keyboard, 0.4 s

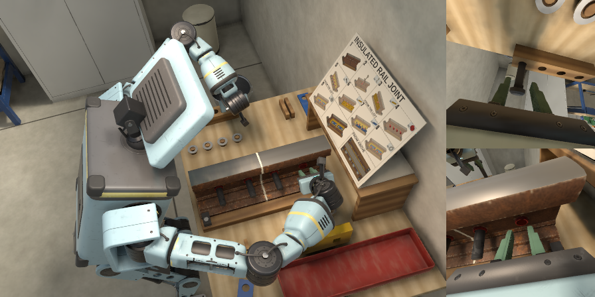R 158 1191 769, -19 58 79, 97 0 23, 29. L -106 1184 1128, -17 71 68, -97 1 -25, 40. Base. Camera 1316, -9 79 60, 99 12 0

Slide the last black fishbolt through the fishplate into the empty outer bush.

L> a4 f13 w18
